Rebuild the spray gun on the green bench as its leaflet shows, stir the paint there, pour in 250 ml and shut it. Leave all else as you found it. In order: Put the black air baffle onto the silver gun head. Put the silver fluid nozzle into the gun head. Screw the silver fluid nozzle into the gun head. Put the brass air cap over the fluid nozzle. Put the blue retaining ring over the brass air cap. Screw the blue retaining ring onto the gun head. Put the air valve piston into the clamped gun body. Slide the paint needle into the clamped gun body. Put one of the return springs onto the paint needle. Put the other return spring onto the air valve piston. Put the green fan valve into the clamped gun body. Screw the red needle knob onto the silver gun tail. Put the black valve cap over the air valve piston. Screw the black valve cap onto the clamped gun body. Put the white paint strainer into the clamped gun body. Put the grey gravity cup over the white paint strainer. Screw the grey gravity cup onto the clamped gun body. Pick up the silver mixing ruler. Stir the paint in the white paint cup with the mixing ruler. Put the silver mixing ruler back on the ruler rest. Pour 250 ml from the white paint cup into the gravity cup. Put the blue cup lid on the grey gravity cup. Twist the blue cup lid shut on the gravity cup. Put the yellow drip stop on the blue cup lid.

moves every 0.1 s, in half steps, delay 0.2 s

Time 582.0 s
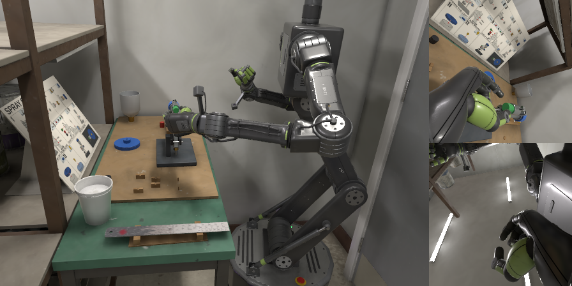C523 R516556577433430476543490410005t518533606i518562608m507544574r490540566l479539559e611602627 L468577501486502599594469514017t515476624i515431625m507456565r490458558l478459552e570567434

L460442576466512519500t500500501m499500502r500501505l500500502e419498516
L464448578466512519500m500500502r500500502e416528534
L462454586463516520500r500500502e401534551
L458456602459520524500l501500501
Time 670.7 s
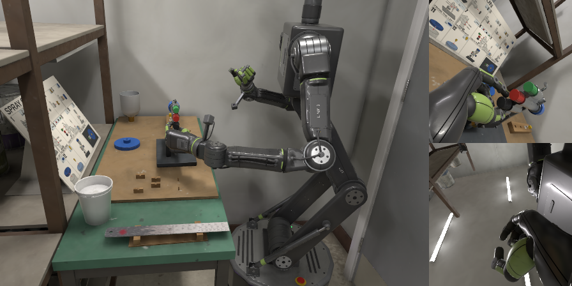C523 R516557577433430476543490410005t518533606i518562608m507544574r490540566l479539559e611602627 L467595508484500599599499516009t505470625i524436626m507455569r490459562l479460556e574596461

Lt503492498i498509498
Lt501488497i501513497
Lt498489498i502512498
hold
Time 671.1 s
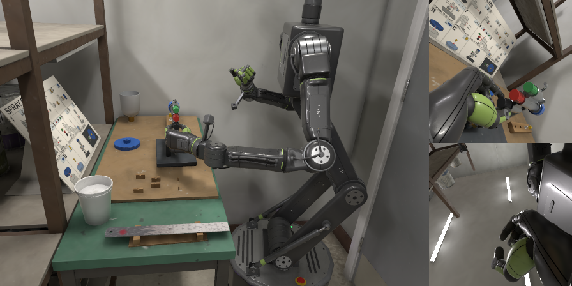C523 R516557577433430476543490410005t518533606i518562608m507544574r490540566l479539559e611602627 L467595508484500599599499516009t516470624i515436626m507455569r490459562l479460556e574596461

Lt497490498i502511497
Lt497489497i503511496
Lt497488497i504512496
Lt497487498i505512497
Lt498487498i504513497
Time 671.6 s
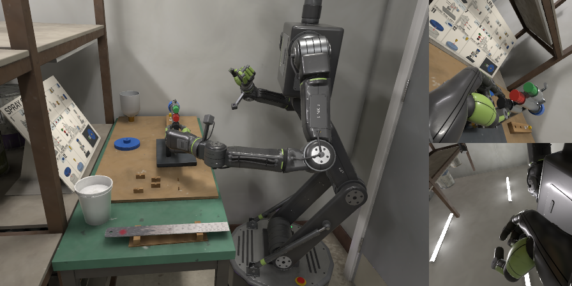C523 R516557577433430476543490410005t518533606i518562608m507544574r490540566l479539559e611602627 L467595508484500599599499516007t513469625i516438626m507455569r490459562l479460556e574596461

Lt499486498i502513497
Li500513496
Lt497498500i503503499
Lt496501500i504500499
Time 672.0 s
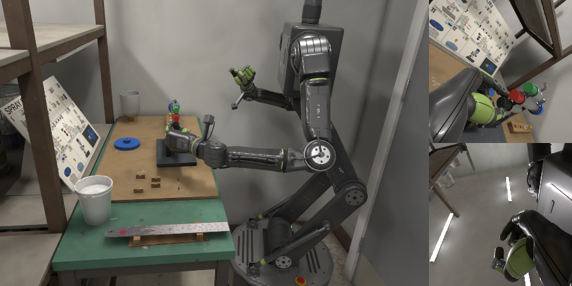C523 R516557577433430476543490410005t518533606i518562608m507544574r490540566l479539559e611602627 L467595508484500599599499516003t507466625i524440626m507455569r490459562l479460556e574596461

Lt495502500i504499500
Lt499504500i501497500
Lt505506500i495494500
Lt512507500i489493500
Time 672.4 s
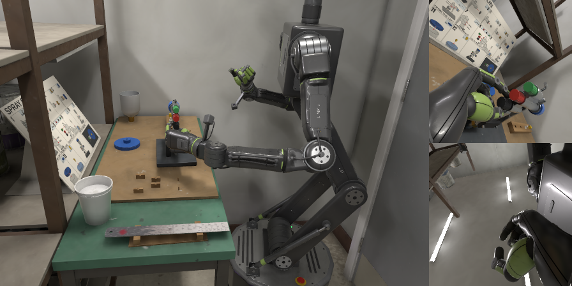C523 R516557577433430476543490410005t518533606i518562608m507544574r490540566l479539559e611602627 L467595508484500599599499516002t501465625i529441626m507455569r490459562l479460556e574596461

Lt514506500i487495500
Lt510501500i491499500
Lt505495499i497506499
Lt502489498i501511498
